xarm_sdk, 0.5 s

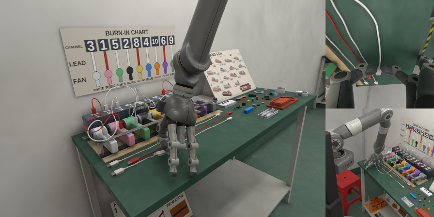R 560 -17 29, 22 27 -94, -77 64 0, 9, tips 0 -18 157, 30 106 171, 0 14 160, -30 105 171. Base. Camera 325 423 341, 45 -83 -33, -89 -45 -7
arm.set_servo_cartesian([559.7, -16.5, 29.4, 180.0, 20.2, -129.8])
arm.set_gripper_position(49)
arm.move_thumb(0.0, -18.3, 157.4)
arm.move_index(30.3, 105.7, 171.0)
arm.move_middle(0.0, 13.7, 160.1)
arm.move_ring(-30.3, 104.6, 171.3)
base.move(0.0, 0.0, 0.0)

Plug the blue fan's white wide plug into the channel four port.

arm.set_servo_cartesian([565.7, -20.8, 75.0, 185.8, 15.8, -121.8])
arm.set_gripper_position(0)
arm.move_thumb(0.0, -13.2, 155.9)
arm.move_index(30.3, 97.7, 174.5)
arm.move_middle(0.0, 6.6, 157.0)
arm.move_ring(-30.3, 97.7, 174.4)
base.move(-0.1, 0.0, 0.0)
